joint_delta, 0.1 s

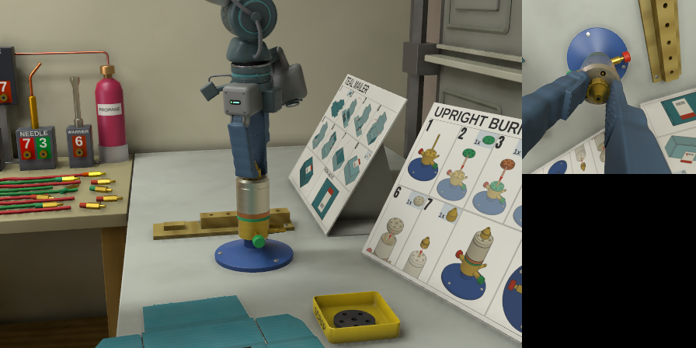R joints 13 45 89 5 43 41, 645 -131 155, 7 4 -100, 84 53 8, 24. Torso joints 229. Base. Camera 97 -1012 427, 52 82 -26, 84 -54 -1

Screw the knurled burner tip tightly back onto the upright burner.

R497498504474485792476 B500500500
